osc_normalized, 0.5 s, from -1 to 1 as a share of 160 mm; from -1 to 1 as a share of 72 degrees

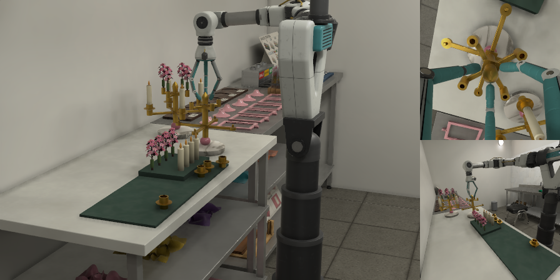R 535 -508 224, 0 0 -100, 99 -15 0, 36, tips 0 -24 199, 21 12 200, -21 13 200. Base. Camera -466 1800 728, 38 -89 -26, -92 -39 0

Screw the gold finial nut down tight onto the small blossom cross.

[-0.002, -0.002, -0.003, -0.002, 0.000, -0.081, 0.87, 0.000, 0.038, 0.004, -0.042, -0.023, 0.003, 0.042, -0.023, 0.003, 0.000, 0.000, 0.000]
